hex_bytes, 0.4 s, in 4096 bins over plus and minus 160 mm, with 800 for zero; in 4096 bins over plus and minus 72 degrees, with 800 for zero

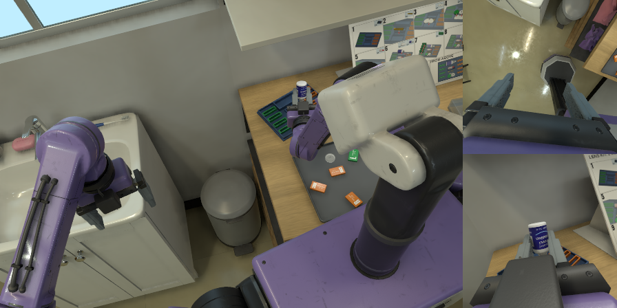R 98 900 834, 6 3 100, 100 0 -6, 31. L -295 623 321, 0 100 0, 92 0 40, 94. Base. Camera 1827, -12 82 56, 99 14 0

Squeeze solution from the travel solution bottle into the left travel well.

800800800800800800FD2800800800800800800000800800800
